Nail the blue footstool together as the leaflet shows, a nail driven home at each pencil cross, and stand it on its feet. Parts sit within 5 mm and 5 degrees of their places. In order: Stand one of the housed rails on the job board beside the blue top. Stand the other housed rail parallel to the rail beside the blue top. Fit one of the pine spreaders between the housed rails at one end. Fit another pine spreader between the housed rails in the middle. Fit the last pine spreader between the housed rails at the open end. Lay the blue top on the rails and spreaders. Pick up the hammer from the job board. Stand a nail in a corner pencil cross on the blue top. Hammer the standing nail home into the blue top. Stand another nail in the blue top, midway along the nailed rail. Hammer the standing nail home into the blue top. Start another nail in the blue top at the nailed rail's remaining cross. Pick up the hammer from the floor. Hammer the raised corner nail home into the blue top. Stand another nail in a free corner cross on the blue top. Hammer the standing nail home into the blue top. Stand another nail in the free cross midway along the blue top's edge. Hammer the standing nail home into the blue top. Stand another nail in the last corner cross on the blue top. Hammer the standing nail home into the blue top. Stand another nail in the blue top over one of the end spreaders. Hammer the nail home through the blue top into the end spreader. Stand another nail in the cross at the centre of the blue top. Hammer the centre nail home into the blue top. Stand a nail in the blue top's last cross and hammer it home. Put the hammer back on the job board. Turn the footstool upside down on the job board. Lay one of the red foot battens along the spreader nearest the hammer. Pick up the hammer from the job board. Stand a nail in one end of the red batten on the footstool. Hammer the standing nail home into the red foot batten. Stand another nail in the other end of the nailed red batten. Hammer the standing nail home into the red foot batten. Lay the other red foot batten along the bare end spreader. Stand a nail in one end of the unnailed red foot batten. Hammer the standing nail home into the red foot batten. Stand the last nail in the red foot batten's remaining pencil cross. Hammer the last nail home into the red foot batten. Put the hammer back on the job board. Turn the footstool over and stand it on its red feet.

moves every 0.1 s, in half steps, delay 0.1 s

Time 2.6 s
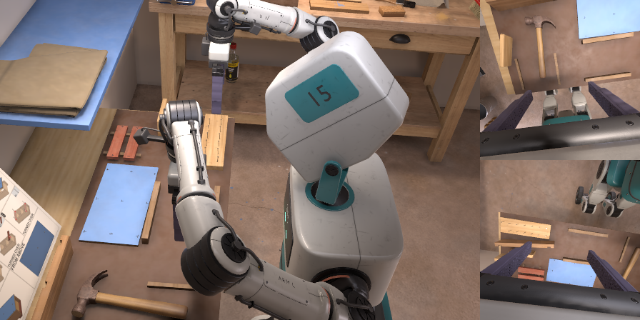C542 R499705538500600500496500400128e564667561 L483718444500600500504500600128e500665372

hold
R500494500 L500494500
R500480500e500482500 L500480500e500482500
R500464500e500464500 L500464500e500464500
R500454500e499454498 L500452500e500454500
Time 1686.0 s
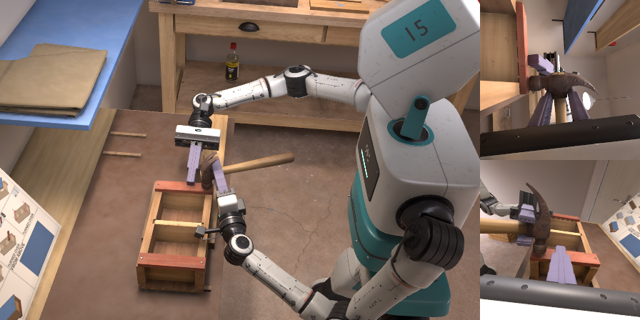C542 R481757509491530405400498509000e559720586 L499738514477478595499403478030e575769412

L501478497504500505500
L483670520474500452500
L480712523466500439500
L497494499503500501500
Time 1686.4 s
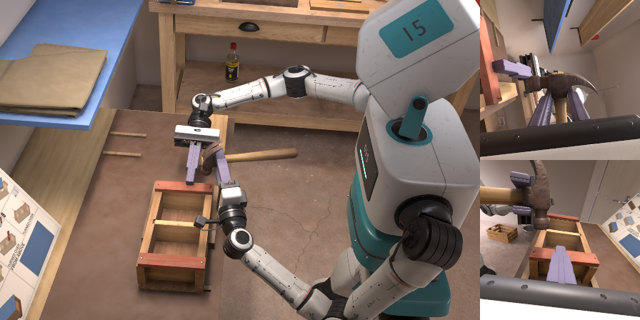C542 R481757509491530405400499509000e559720586 L499745515476484596490402482032e576769410

L511350482525500551500
L507338481529500545500
L501478497504500505500
L483670518474500452500e515506468
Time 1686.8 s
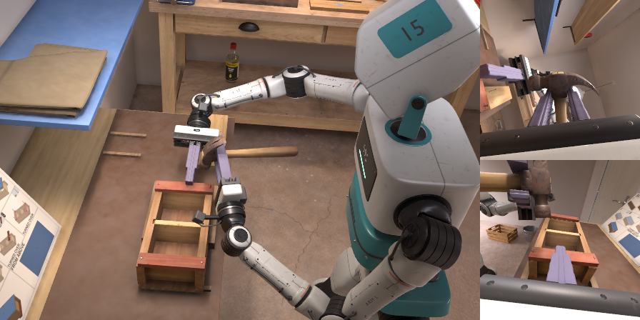C542 R481757509491530405400498509000e559720586 L500724512481469593512405471031e575769413

L478712524466500439500e512502465
L497494499503500501500e502500499
L513350481525500551500e491498526
L507338481529500545500
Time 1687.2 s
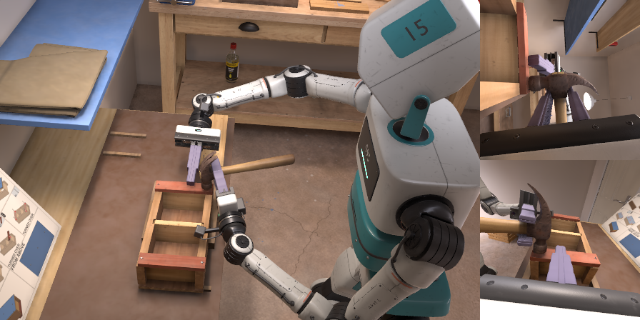C542 R481757509491530405400498509000e559720586 L499738514477478595499403478031e575769412

L499478498504500505500
L483668520474498452500
L480710523468500439500
L497494499503500501500
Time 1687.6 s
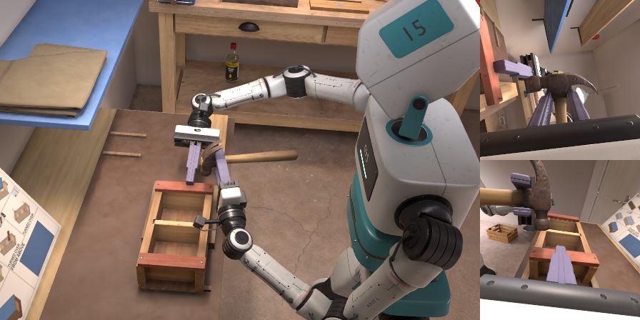C542 R481757509491530405400499509000e559720586 L499745515476484596491402482032e576769410

L512360484515500548500
L509378489495502531500
L508502499456500495500
L497548499460496486500e453462431
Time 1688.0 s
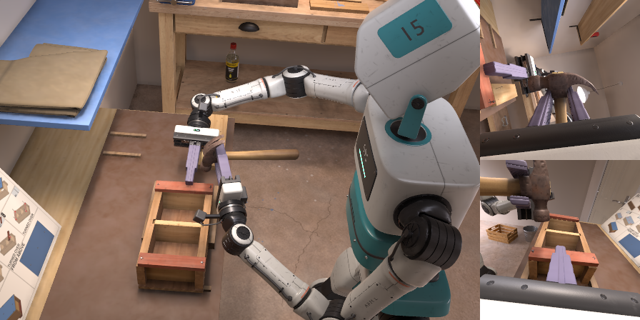C542 R481757509491530405400498509000e559720586 L501729513479486597505401487030e568765402

L496520499483498493500
hold
hold
L496462499528502510500e529524539
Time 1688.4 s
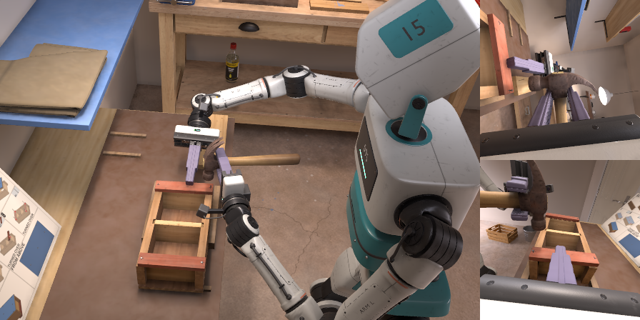C542 R481757509491530405400499509000e559720586 L501734513477500597500400500031e565762398

L495428497557504520500e559546594
L492442496547502515500e548534585
L493488498518498503500e522512535
L485618513483498466500e516506484
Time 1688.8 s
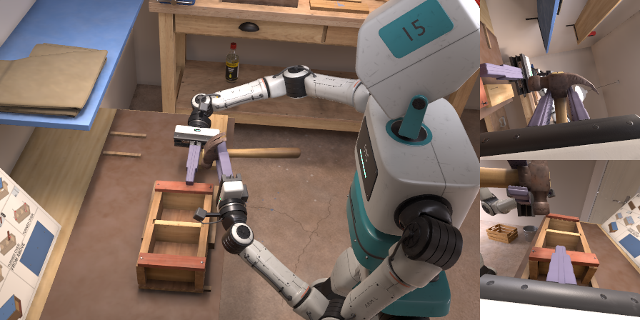C542 R481757509491530405400499509000e559720586 L500723512480470594510405472031e574769412

L479744528459500431500
L491602511485500471500
L510376484519500540466
L511338482526502550500
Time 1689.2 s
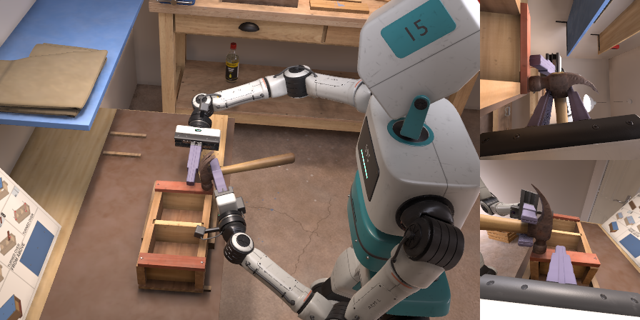C542 R481757509491530405400498509000e559720586 L499743514476485596491402483030e576769411

L505404490
L491602511482500470500
L479740526461500430500
L491600511485500473500
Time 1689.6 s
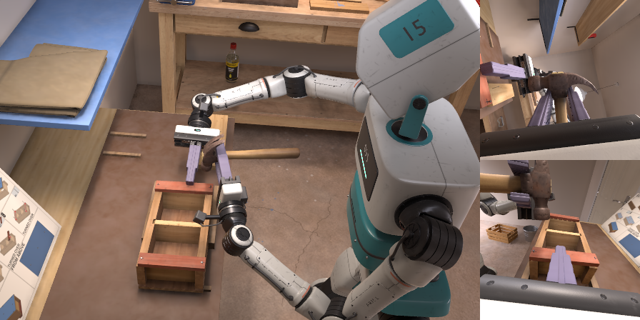C542 R481757509491530405400499509000e559720586 L499741514476485596492402483030e576769409

L508376487518500543500
L510338484526500550500
L505404490
L491602511484500469500e506502473
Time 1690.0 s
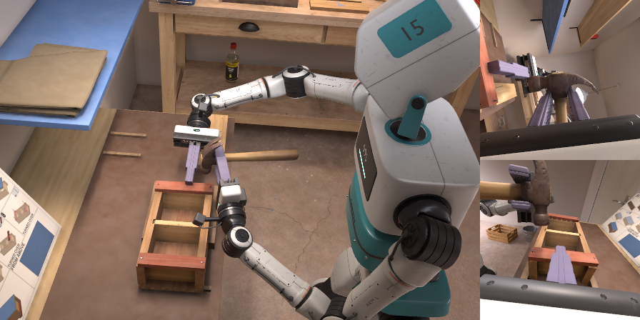C542 R481757509491530405400499509000e559720586 L500725513480472594510404473030e574769413

L479738526461500429500e508502458
L490602509485500471500e508502485
L510378484520500542500e496498520
L509338482529500552500
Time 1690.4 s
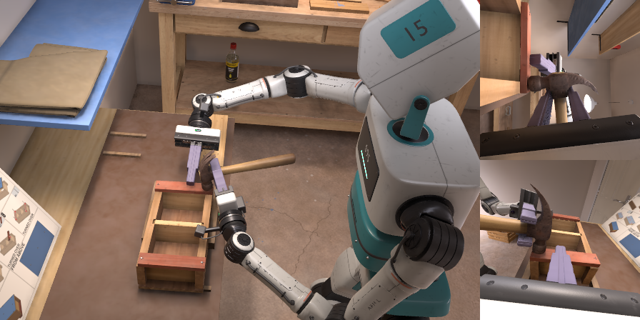C542 R482757509491530405400498509000e559720586 L499743515476486596491402483030e576769410

L505402490514500525500
L491600511482502470500
L479738526461500430500
L490602509485500473500
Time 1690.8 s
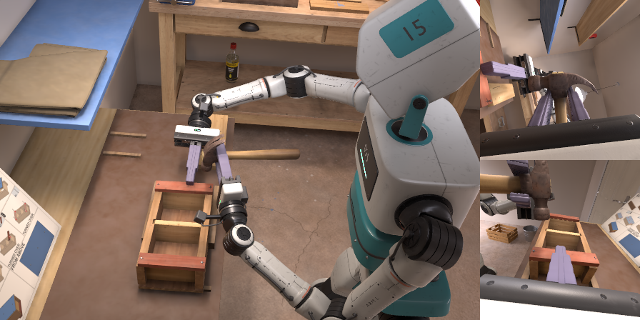C542 R481757509491530405400499509000e559720586 L499741515477485596492402483031e575769409

L510376484520500542500
L509338482528500550500
L505402490514500525500
L491600511482500470500
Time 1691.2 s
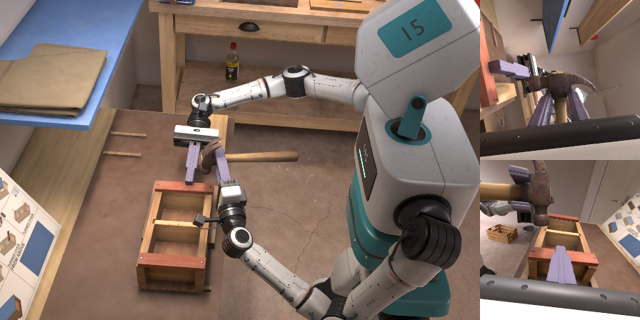C542 R481757509491530405400499509000e559720586 L500725513480471594509404473031e574769412

L477738526461500430500
L490602509485500473500e507502483
L510376486520500542500e492498513
L512336484528500550500
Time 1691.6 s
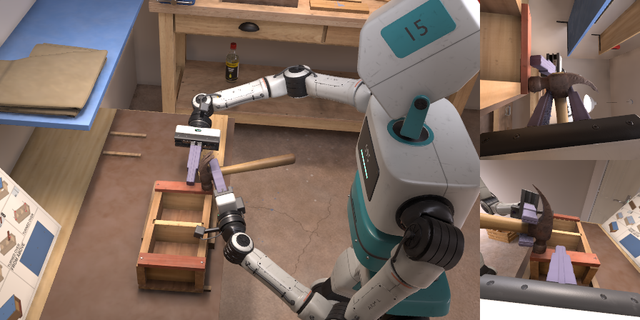C542 R481757509491530405400498509000e559720586 L499743514476486596492402483030e576769410

L505402490
L491602511482502470500
L477740526461502430500
L488600510485500473500
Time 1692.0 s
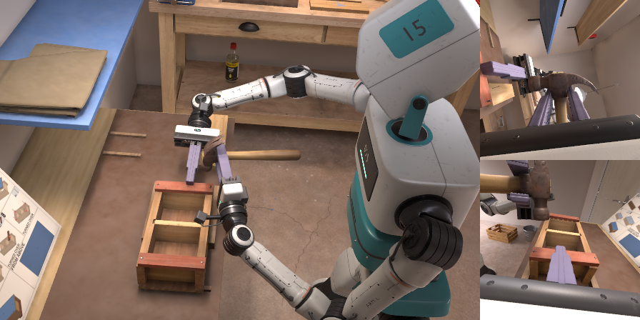C542 R481757509491530405400498509000e559720586 L499741515477485596492402483030e575769409

L510380484517498541500
L510368486503502541500
L507460496465500509500
L499542498458498488500
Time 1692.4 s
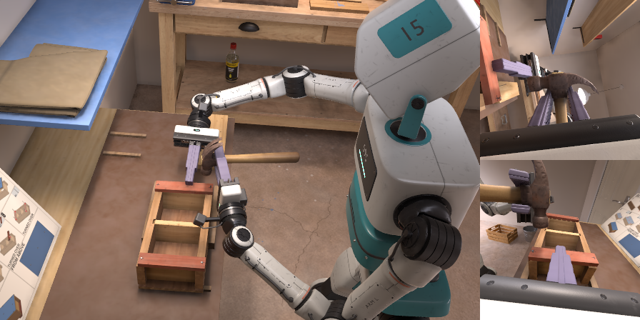C542 R481757509491530405400499509000e559720586 L500729514479485597505401486030e568765403

L495522497481498493500
hold
hold
L499464498530502509500
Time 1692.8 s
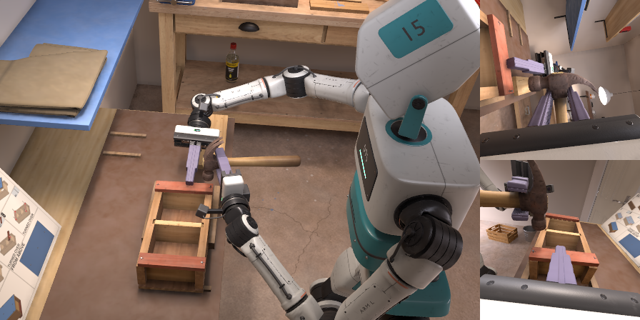C542 R481757509491530405400499509000e559720586 L500734513477500597500400500031e566763400

L500432494557504520500e566546590
L499442490550500518500
L499476496523498507500
L488588510490500474500
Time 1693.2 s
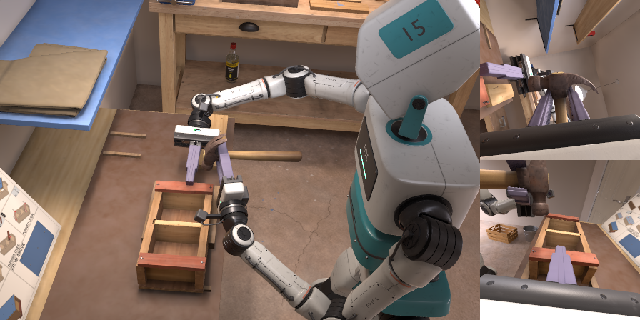C542 R481757509491530405400499509000e559720586 L501723512480468593511405470030e576770414

L479732528462502432500
L486646515477500459500
L507394487517500534500
L511342482527500552500
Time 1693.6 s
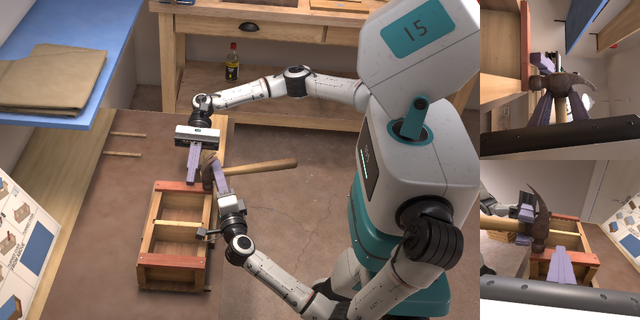C542 R482757509491530405400498509000e559720586 L500744514476485596491402482031e578770411

L507376487521500533500
L494562508490500482500
L479724526462500434500
L488644514478500459500
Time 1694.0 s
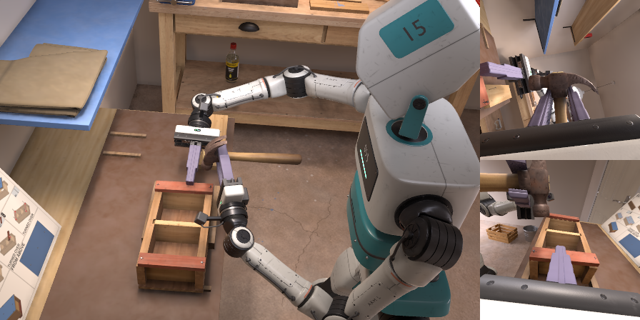C542 R481757509491530405400498509000e559720586 L500738514477480595497402479031e578770411

L505394488517498532500
L510342484520498550500
L505376488516500531500e476490510
L494562506488502481500e501500477
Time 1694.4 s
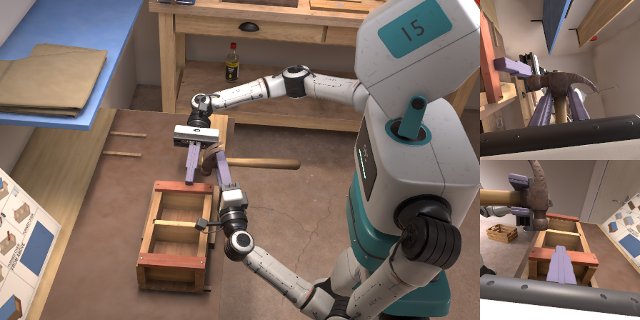C542 R481757509491530405400499509000e559720586 L501725512480469593510405470030e576770414

L479726526462500434500e512504458
L486644515478500459500
L505394488519500532500
L509342482522498550500
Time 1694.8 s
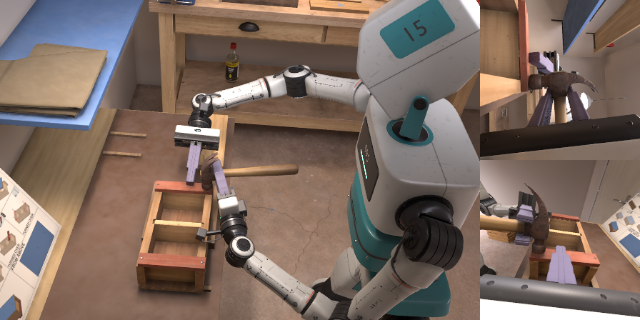C542 R482757509491530405400498509000e559720586 L500744514476482595491402480031e578770412

L507376487517498532500
L494560506488500481500
L477724526462500432500
L486642515478500459500
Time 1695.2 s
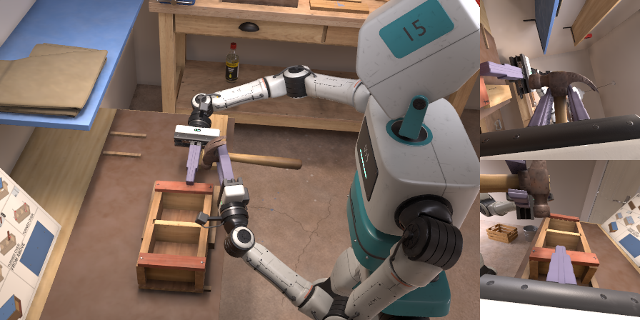C542 R481757509491530405400498509000e559720586 L500738514476480595497402479030e578770410

L507394487519500532500
L509342482523500552500
L505376488517500532500
L494560506488500481500
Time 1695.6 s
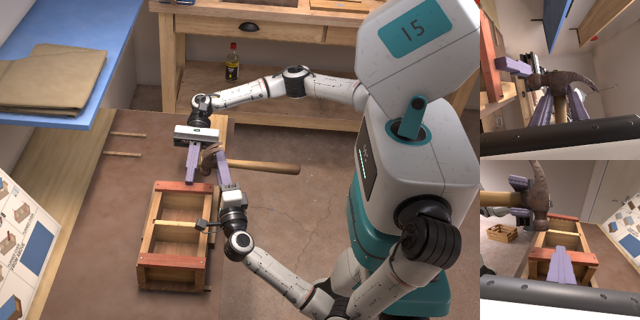C542 R481757509491530405400499509000e559720586 L501725512480469593510405470030e576770414

L479724526462500432500e513504456
L488642514478500459500e510502474
L505396488519500532500e495498516
L509342481525500551500e484496524
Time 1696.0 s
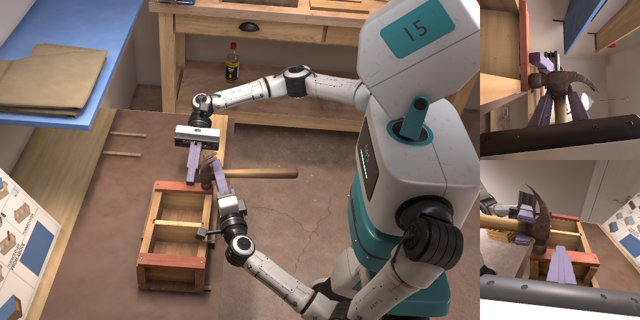C542 R482757509491530405400498509000e559720586 L500744514476483596491402481030e578770411

L504374486519500532500
L494560506488500481500
L479724526462500434500
L488642514479500460500
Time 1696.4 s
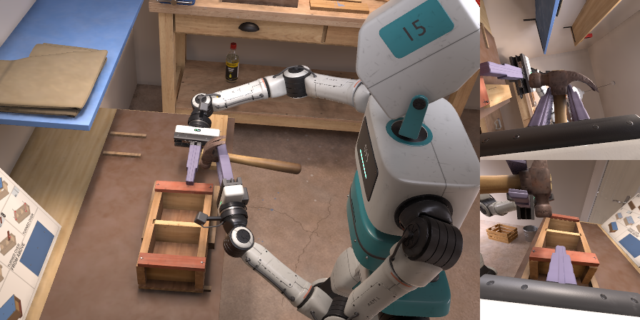C542 R481757509491530405400498509000e559720586 L500738513477480595496402479030e577770410

L505394490519500532500
L508342485522498550500
L505376488516498531500
L495562506488500481500
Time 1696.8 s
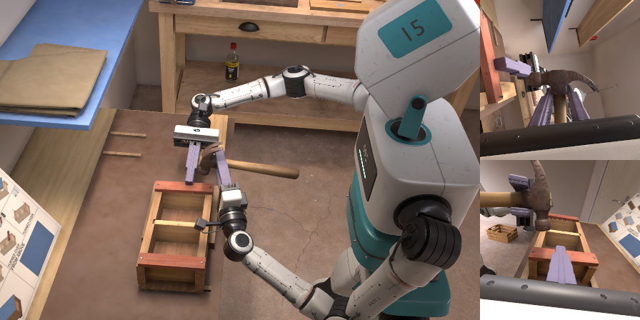C542 R481757509491530405400499509000e559720586 L501725512480468593510405470030e576770414

L479726526462500432500e511502457
L485644513478500459500e509502474
L504394486519500532500e495498516
L507342481522500550500e481496521
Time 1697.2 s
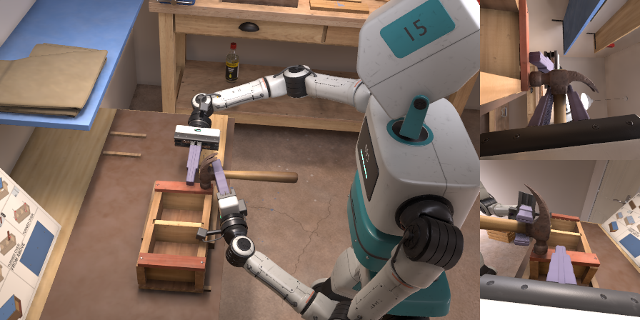C542 R482757509491530405400498509000e559720586 L500744514476482595491402480030e578770411

L505376488517500532500e480492515
L494562508488500481500e505502482
L479726526462500432500e514504460
L486644515478500459500e512504479
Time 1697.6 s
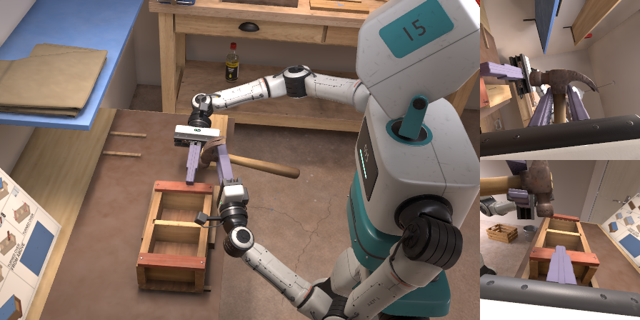C542 R481757509491530405400498509000e559720586 L500738514477480595496402479030e577770409

L504390486519498534500e496498520
L505350477513500546500
L505428496473502515500
L497534505452498488500
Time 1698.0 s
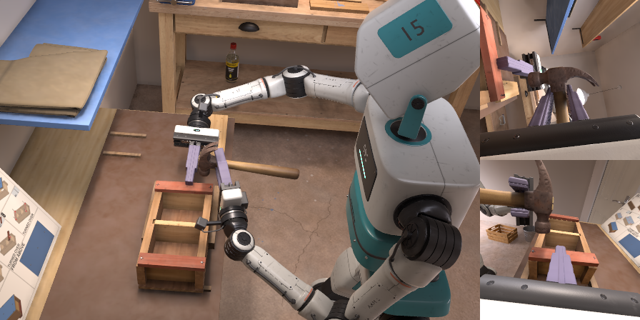C542 R481757509491530405400499509000e559720586 L501728513479480596506402481029e570766405

L492532501472496490500
L496506501492500496500
hold
hold
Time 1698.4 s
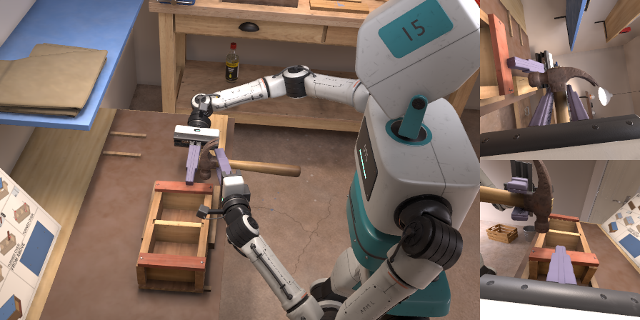C542 R481757509491530405400499509000e559720586 L501734513477500597500400500029e566763400

L496482499490500547500
L496466501480500595500
L496466501474500609500
L498476501474500609500
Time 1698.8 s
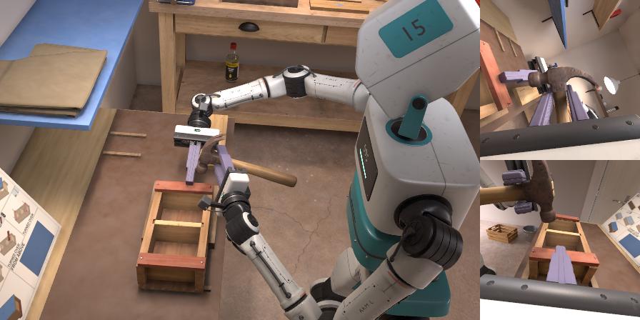C542 R481757509491530405400499509000e559720586 L500729513477499597544411509029e563760398

L498482501474500609500
L496484501478500602500
L496490499486498563500
L496498499495498523512
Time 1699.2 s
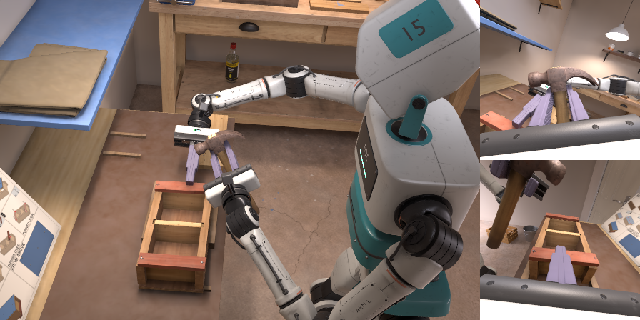C542 R481757509491530405400499509000e559720586 L501725513478499598593469521029e560758396

L496504501499500503500
L496502501
hold
hold
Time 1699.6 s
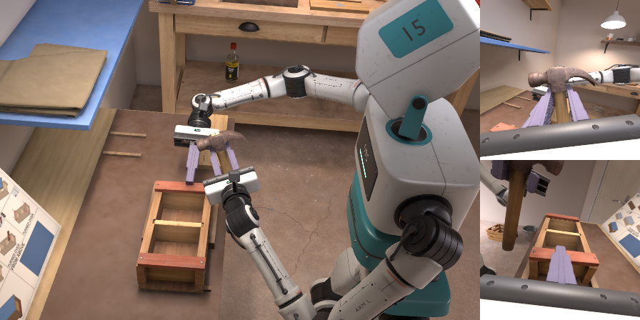C542 R481757509491530405400499509000e559720586 L501725513478500597594473521042e560758396

hold
L496500501500500500460
L496500501500500500460
L496500501500500500460
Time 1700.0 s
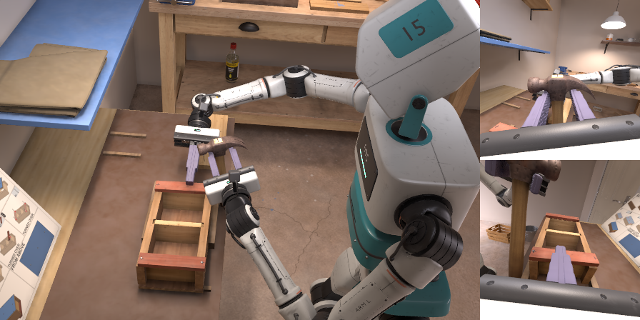C542 R481757509491530405400499509000e559720586 L500725513478500597594473522041e560758396

hold
L496502499500500500467
hold
L496502501501500491500
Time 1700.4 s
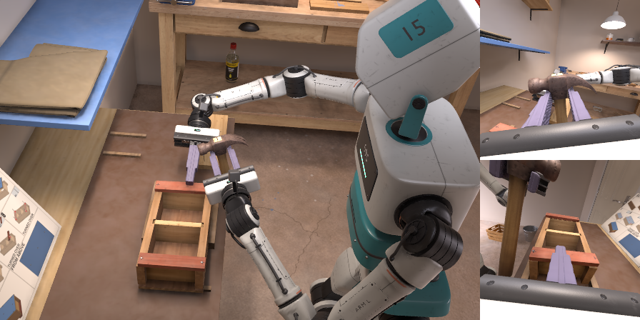C542 R481757509491530405400499509000e559720586 L500725513478500597594473521033e560758396

L498508501510500453500
L498514501522500411500
L496518501527500393500
L496520501526500391500
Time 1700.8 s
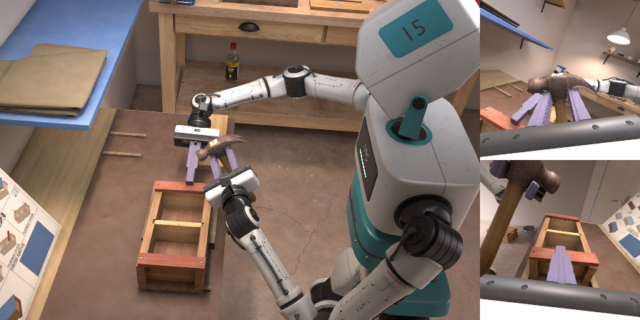C542 R481757509491530405400499509000e559720586 L501728513478500597572432516033e562760398

L496530501526500389500
L496536501524500398500
L496522501515500436500
L496508501
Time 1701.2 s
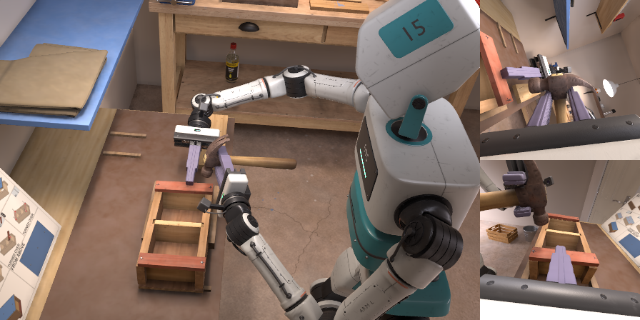C542 R481757509491530405400499509000e559720586 L500734513477499597504400500033e566763400

hold
L498500501500500500500
hold
hold
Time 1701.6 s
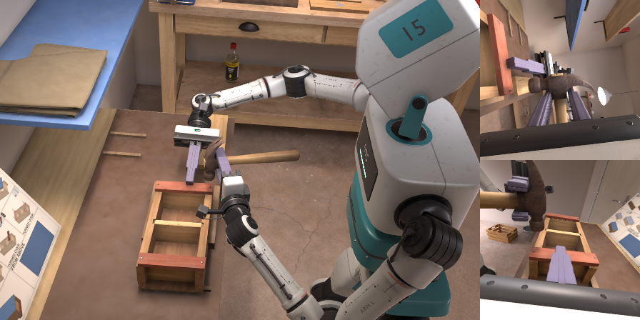C542 R481757509491530405400499509000e559720586 L501734513477499597500400499033e566763400

L496462501527502512500
L494428500554504525500
L491444497543500518500
L492494501513498502500
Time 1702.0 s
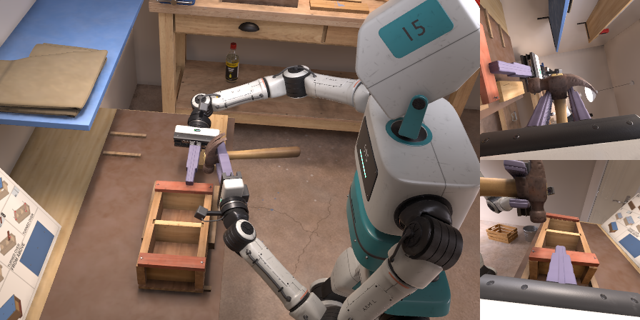C542 R481757509491530405400499509000e559720586 L500725513480474594511404475033e572768410

L486630515480500462500
L479744528461500430500
L492580507489500478500
L512368484518500545500
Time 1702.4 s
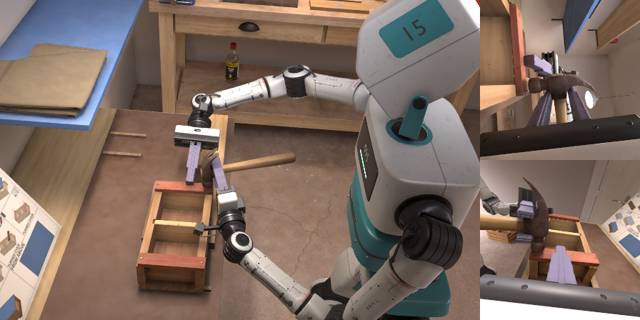C542 R482757509491530405400498508000e559720586 L497745515474487596487402484034e574768408

L511336482526500550500
L506422494512500519500
L488622514480500464500
L477740526461500430500
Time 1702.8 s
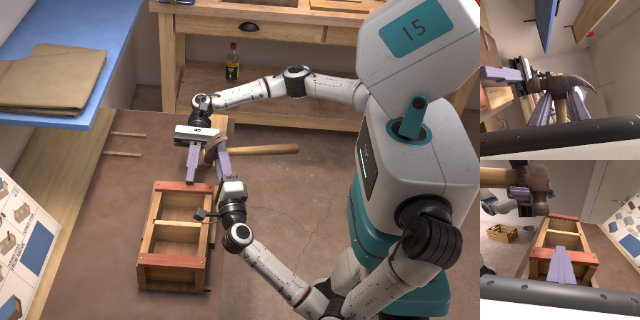C542 R481757509491530405400498509000e559720586 L500728513479474594508403475033e574768409

L492578507489500478500
L512370484520500544500
L511336482528502550500
L506420492512500519500
